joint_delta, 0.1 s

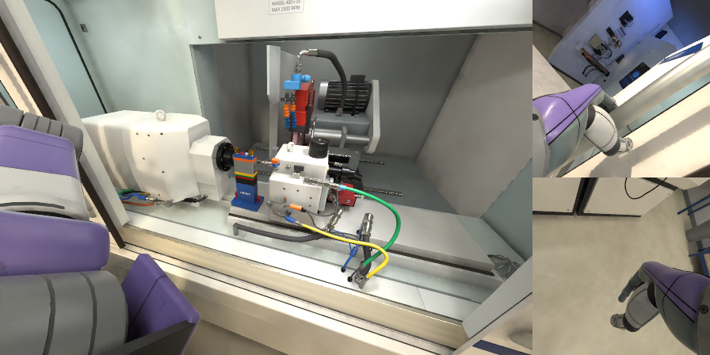R joints -26 11 12 85 -5 -51 33, 59 -372 640, -48 4 -88, 68 -62 -39, 13, tips 14 27 125, 15 67 125, 6 44 74, -10 40 66. L joints 138 71 103 45 10 -22 -66, 47 988 1262, 57 82 -9, 82 -57 0, 29, tips 15 -25 124, 21 -68 125, 4 -69 125, -12 -70 122. Torso joints 540. Base. Head 37 31. Camera 74 54 1458, 68 52 -52, 60 -80 0

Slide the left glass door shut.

R501500500500501500500500t500501500i500500500m500500500r500500500 L531469489579458444523501t500500500i500500500m500500500r500500500 B500500500
